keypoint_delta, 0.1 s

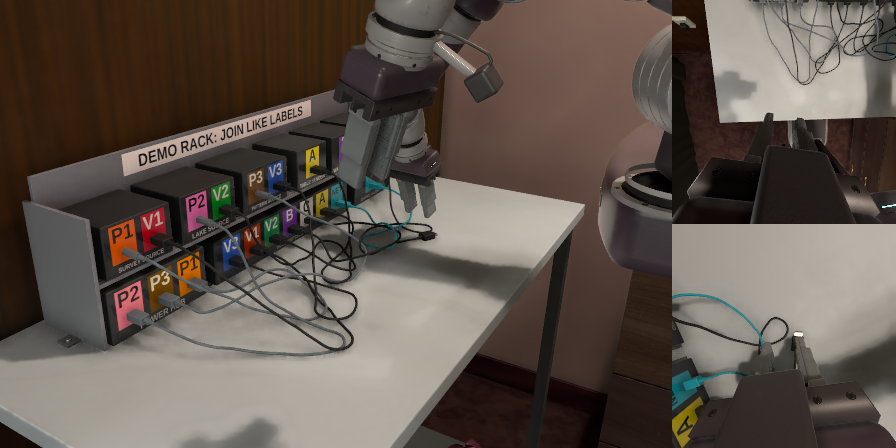R 162 430 1151, 23 94 25, 75 -1 -66, 32. L 31 196 638, -21 95 21, 69 -1 72, 30. Base. Camera 490, 0 38 93, 100 -1 0

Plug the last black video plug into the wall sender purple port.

R501511492529494504514494490 L500500500499500500499500500 B500500500
